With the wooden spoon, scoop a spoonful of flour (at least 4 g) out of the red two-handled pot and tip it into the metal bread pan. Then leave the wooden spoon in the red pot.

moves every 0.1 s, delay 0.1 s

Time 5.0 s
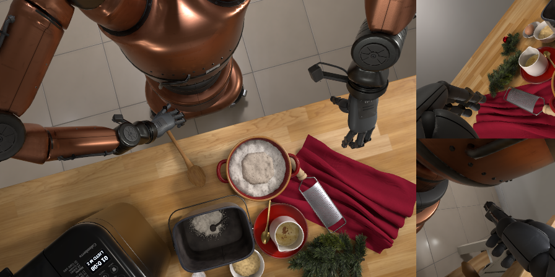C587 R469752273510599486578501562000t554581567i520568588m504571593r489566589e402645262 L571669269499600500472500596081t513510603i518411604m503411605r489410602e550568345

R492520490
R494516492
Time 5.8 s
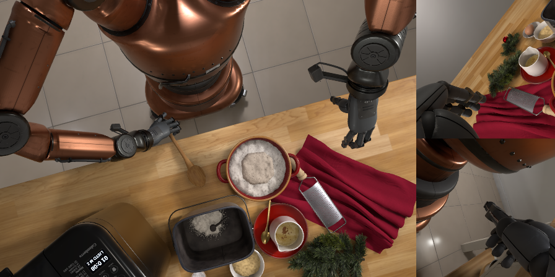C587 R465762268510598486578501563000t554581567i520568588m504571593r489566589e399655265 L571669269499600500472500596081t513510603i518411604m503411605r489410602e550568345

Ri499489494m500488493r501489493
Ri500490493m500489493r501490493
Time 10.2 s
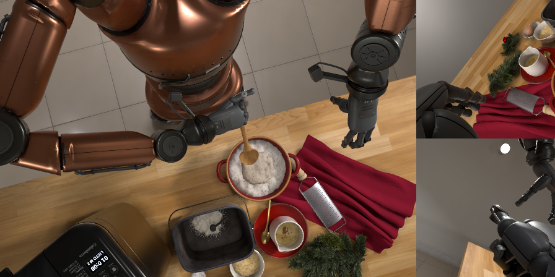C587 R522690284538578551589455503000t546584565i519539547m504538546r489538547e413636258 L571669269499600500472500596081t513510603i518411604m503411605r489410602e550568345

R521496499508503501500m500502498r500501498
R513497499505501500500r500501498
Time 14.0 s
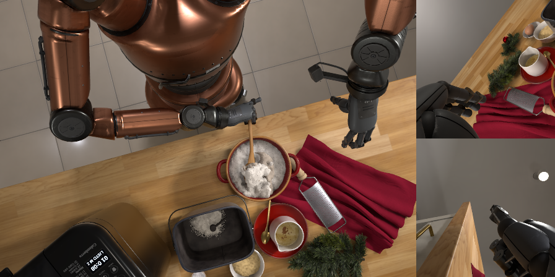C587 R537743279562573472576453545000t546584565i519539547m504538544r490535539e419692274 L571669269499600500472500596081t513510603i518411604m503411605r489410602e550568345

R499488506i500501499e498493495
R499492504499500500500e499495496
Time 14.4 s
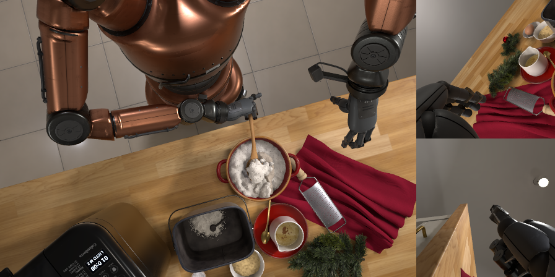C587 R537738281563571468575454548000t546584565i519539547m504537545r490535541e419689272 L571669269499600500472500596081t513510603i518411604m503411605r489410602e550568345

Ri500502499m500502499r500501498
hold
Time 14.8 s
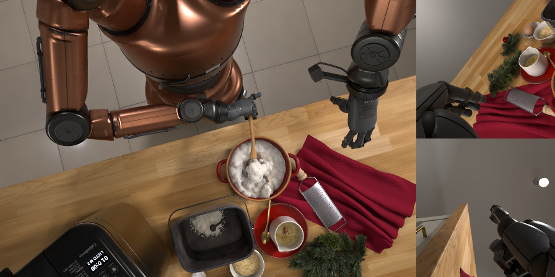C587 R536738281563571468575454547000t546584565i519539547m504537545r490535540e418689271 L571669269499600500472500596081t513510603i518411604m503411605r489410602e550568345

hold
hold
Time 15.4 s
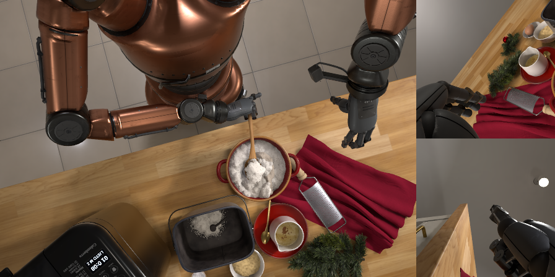C587 R537738281563571468575454547000t546584565i519539547m504537544r490535539e418689271 L571669269499600500472500596081t513510603i518411604m503411605r489410602e550568345

R500487500
R499480499
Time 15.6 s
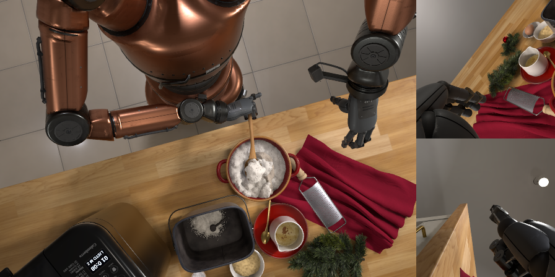C587 R536737280563571468575454547000t546584565i519539547m504537544r490535539e418688271 L571669269499600500472500596081t513510603i518411604m503411605r489410602e550568345

R497475496501500500500
R495470493
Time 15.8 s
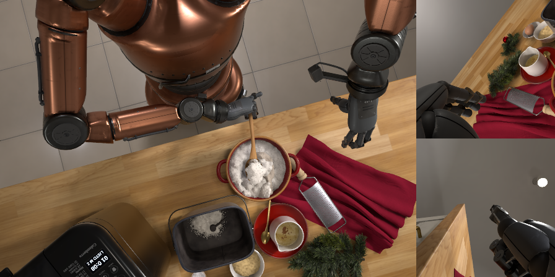C587 R536733280563571468575454547000t546584565i519539547m504537544r490535539e419684268 L571669269499600500472500596081t513510603i518411604m503411605r489410602e550568345

R493469490501500499500
R490472484
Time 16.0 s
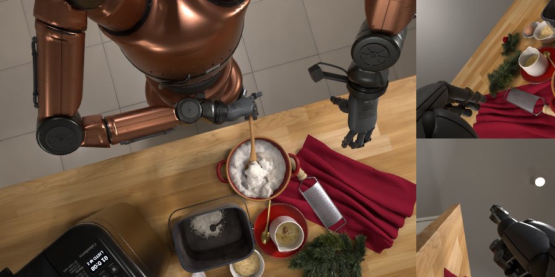C587 R535727279563571469575454547000t546584565i519539547m504537544r490535539e418678265 L571669269499600500472500596081t513510603i518411604m503411605r489410602e550568345

R486476479500499498500
R483481474
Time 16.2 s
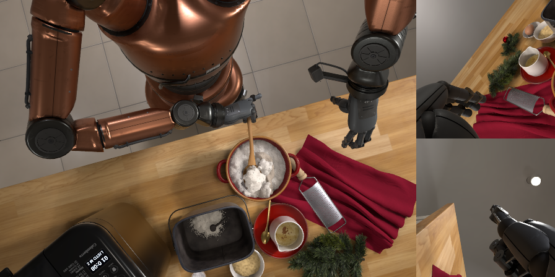C587 R533721276563571470575453547000t546584565i519539547m504537544r490535539e415672263 L571669269499600500472500596081t513510603i518411604m503411605r489410602e550568345

R481486471500499498500
R480491470500499498500
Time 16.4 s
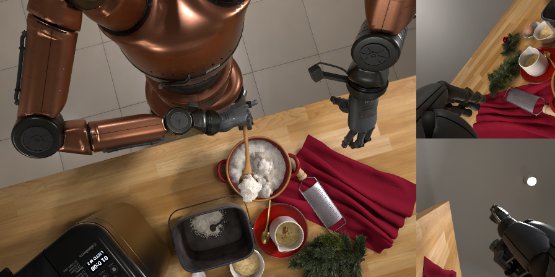C587 R530717270565570470574452547000t546584565i519539547m504537544r490535539e410670264 L571669269499600500472500596081t513510603i518411604m503411605r489410602e550568345

R481495470500499498500
R482497471500499498500
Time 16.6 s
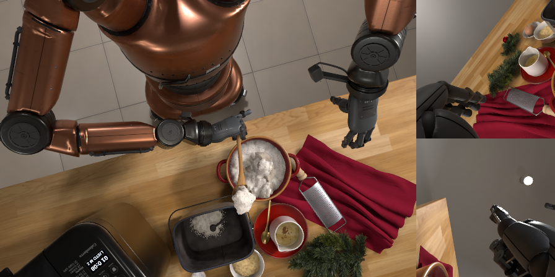C587 R526715264566569471573451548000t546584565i519539547m504537544r490535539e405670266 L571669269499600500472500596081t513510603i518411604m503411605r489410602e550568345

R482499472500499498500
R482499473
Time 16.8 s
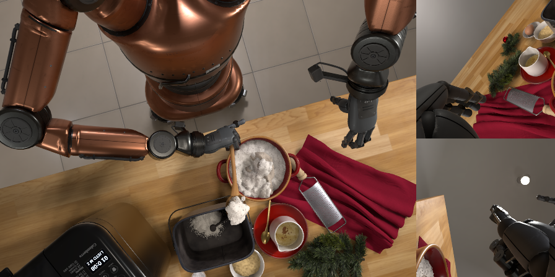C587 R522714257567569471572450548000t546584565i519539547m504537544r490535539e401672269 L571669269499600500472500596081t513510603i518411604m503411605r489410602e550568345

R482498473501500499500e493502506
R483498474502499498500e495502505
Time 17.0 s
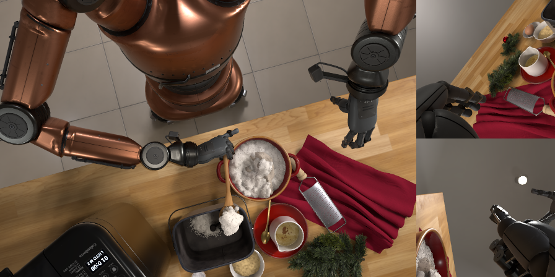C587 R518714251568568472571449549000t546584565i519539547m504537544r490535539e399674271 L571669269499600500472500596081t513510603i518411604m503411605r489410602e550568345

R483497476503499497500
R488490487507498493500
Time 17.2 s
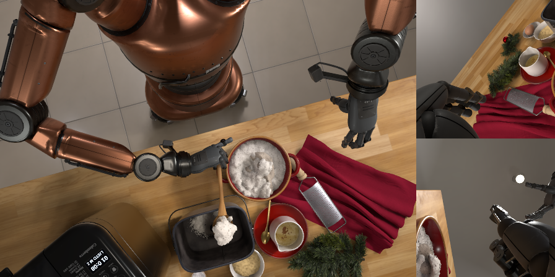C587 R514713245569567473570447548000t546584565i519539547m504537544r490535539e398675272 L571669269499600500472500596081t513510603i518411604m503411605r489410602e550568345

R494482498512497488500
R498478503516497486500
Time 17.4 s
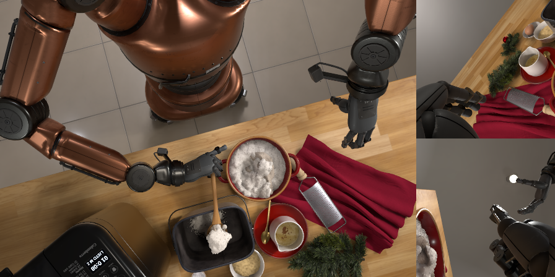C587 R511711242572565478567442546000t546584565i519539547m504537544r490535539e397677274 L571669269499600500472500596081t513510603i518411604m503411605r489410602e550568345

R499476504517497485500
R499475502517498485500
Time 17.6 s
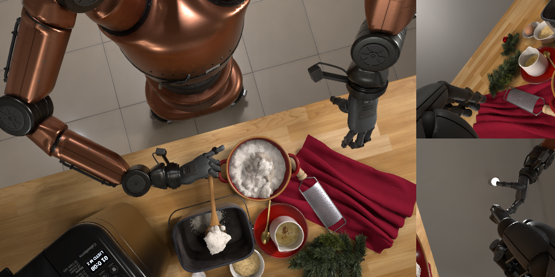C587 R511707243579560487559430540000t546584565i519539547m504537544r490535539e398681276 L571669269499600500472500596081t513510603i518411604m503411605r489410602e550568345

R499475500517500485500
R498475496519501485500
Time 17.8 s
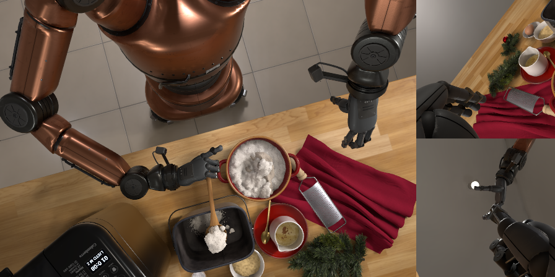C587 R511701244586552496550419531000t546584565i519539547m504537544r490535539e398685278 L571669269499600500472500596081t513510603i518411604m503411605r489410602e550568345

R497475494519501484500e505514507
R496475492520501484500e504509504
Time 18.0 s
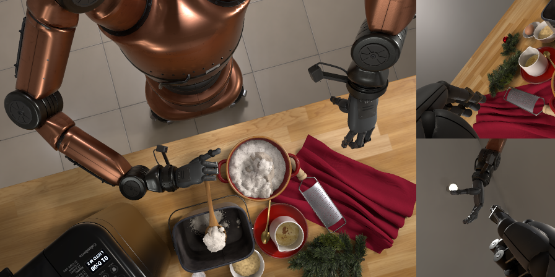C587 R510695243591542502541411518000t546584565i519539547m504537544r490535539e399688281 L571669269499600500472500596081t513510603i518411604m503411605r489410602e550568345

R495475489521502484500e502505503
R494476486522503484500e501502502
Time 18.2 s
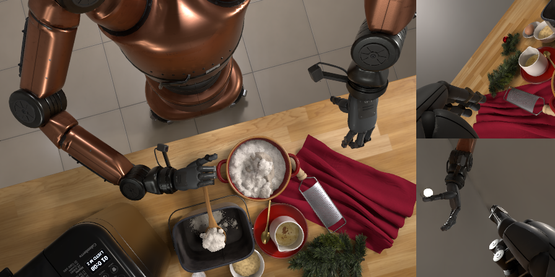C587 R510689242595530507530405504000t546584565i519539547m504537544r490535539e400690282 L571669269499600500472500596081t513510603i518411604m503411605r489410602e550568345

R494478484522505484500e501502502
R494480482521507484500e502506504
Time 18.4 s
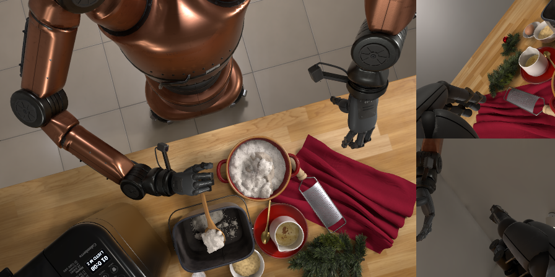C587 R509684239598517509518403487000t546584565i519539547m504537544r490535539e401691282 L571669269499600500472500596081t513510603i518411604m503411605r489410602e550568345

R494482482520509483500e504511507
R493485482519511482500e507515510
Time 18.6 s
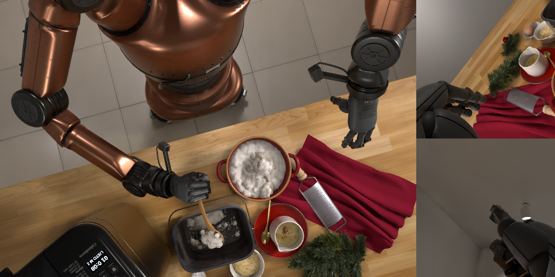C587 R507679235600504506506405471000t546584565i519539547m504537544r490535539e401692282 L571669269499600500472500596081t513510603i518411604m503411605r489410602e550568345

R493486483518512482500e510518513
R493488483517513482500e514522515
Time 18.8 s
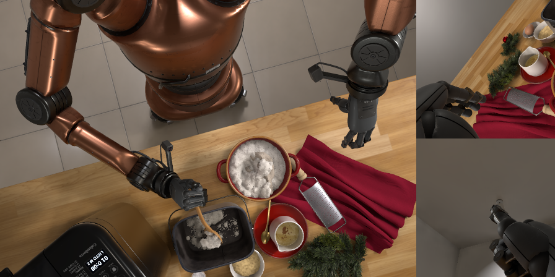C587 R506675230600491498491410457000t546584565i519539547m504537544r490535539e402695284 L571669269499600500472500596081t513510603i518411604m503411605r489410602e550568345

R493490484515514483500e514517511
R492493487512513486500e509508504
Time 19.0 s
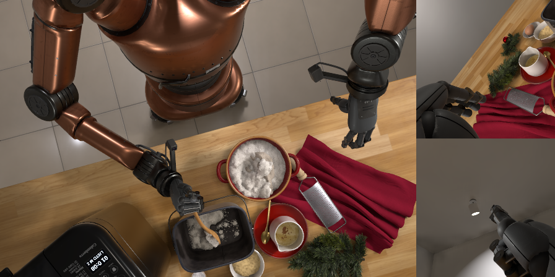C587 R504672226597479487475419448000t546584565i519539547m504537544r490535539e405699287 L571669269499600500472500596081t513510603i518411604m503411605r489410602e550568345

R494496490509510489500e505502499
R496498494505506494500e503501498
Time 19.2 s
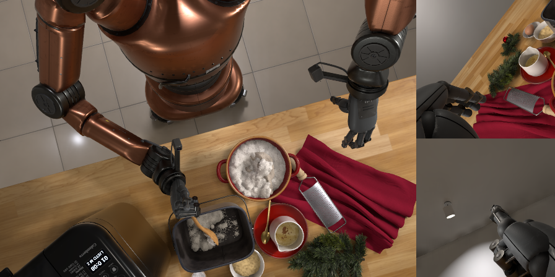C587 R503670223592470475461427443000t546584565i519539547m504537544r490535539e407701288 L571669269499600500472500596081t513510603i518411604m503411605r489410602e550568345

R499499499502502498500
R500499501
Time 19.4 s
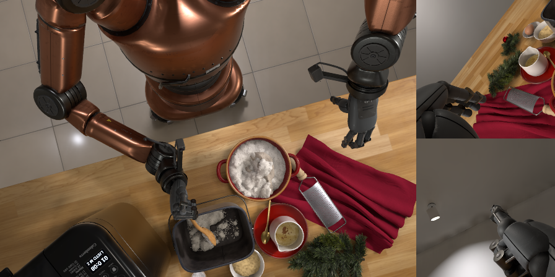C587 R502670221589467469455432442000t546584565i519539547m504537544r490535539e408701288 L571669269499600500472500596081t513510603i518411604m503411605r489410602e550568345

hold
hold
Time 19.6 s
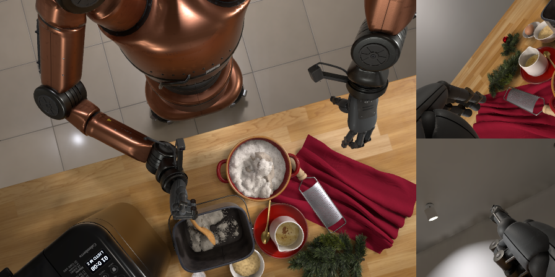C587 R502670221589467469455433442000t546584565i519539547m504537544r490535539e408701288 L571669269499600500472500596081t513510603i518411604m503411605r489410602e550568345

hold
hold
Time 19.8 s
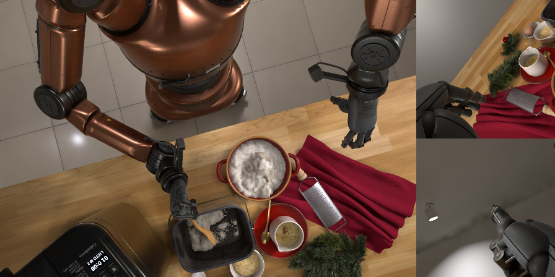C587 R502669221589467469455432442000t546584565i519539547m504537544r490535539e408701288 L571669269499600500472500596081t513510603i518411604m503411605r489410602e550568345

hold
hold
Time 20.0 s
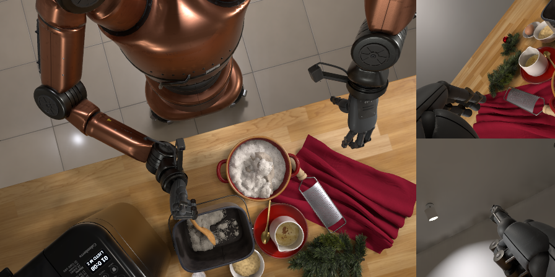C587 R502669221589467469455432442000t546584565i519539547m504537544r490535539e408701288 L571669269499600500472500596081t513510603i518411604m503411605r489410602e550568345

hold
hold
hold
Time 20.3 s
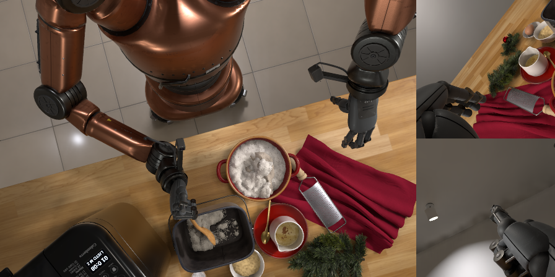C587 R502669221589467469455432442000t546584565i519539547m504537544r490535539e408701288 L571669269499600500472500596081t513510603i518411604m503411605r489410602e550568345

R501500507494499501500e496490492
R503500515486498504500e492480483
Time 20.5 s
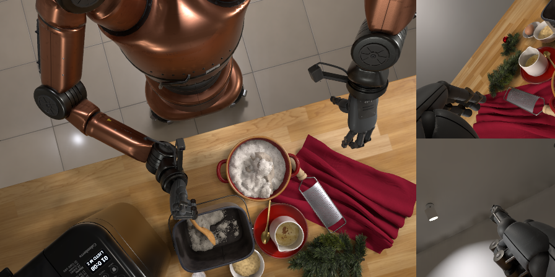C587 R502669221589467469455432442000t546584565i519539547m504537544r490535539e408701288 L571669269499600500472500596081t513510603i518411604m503411605r489410602e550568345

R506503523479497507500e491472475
R509507527475496511500e494473476
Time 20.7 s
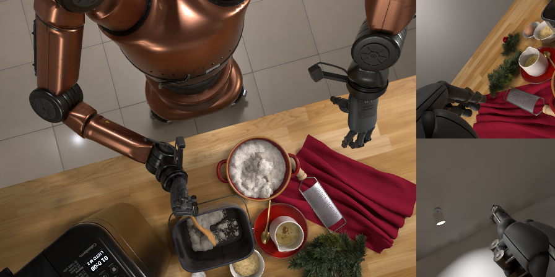C587 R502669225590466473457426448000t546584565i519539547m504537544r490535539e406697285 L571669269499600500472500596081t513510603i518411604m503411605r489410602e550568345

R512511526473496515500e497476481
R514514523474496518500e498479485
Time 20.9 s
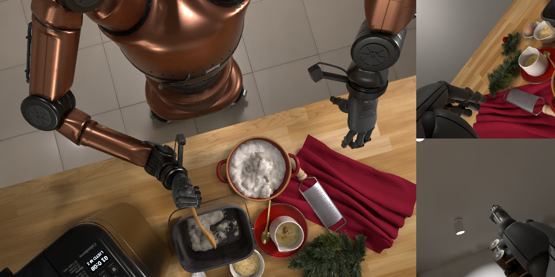C587 R504671231593469482464415462000t546584565i519539547m504537544r490535539e405691279 L571669269499600500472500596081t513510603i518411604m503411605r489410602e549568345

R514518519477496521500e495479487
R512521516479496523500
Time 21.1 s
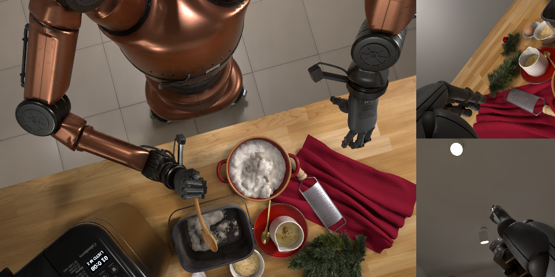C587 R507675236597479490477405479000t546584565i519539547m504537544r490535539e404687276 L571669269499600500472500596081t513510603i518411604m503411605r489410602e550568345

R507523513482494525500
R504525513484493527500
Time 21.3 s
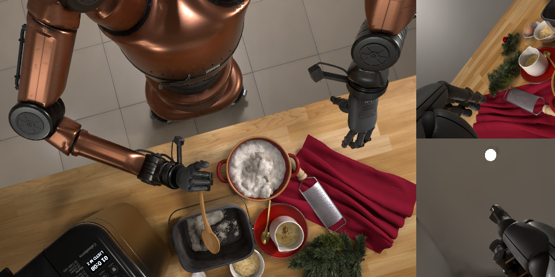C587 R510680240600494494494400495000t546584565i519539547m504537544r490535539e403682273 L571669269499600500472500596081t513510603i518411604m503411605r489410602e550568345

R509525521486492527500e493467488
R517524531488491527500e497475491
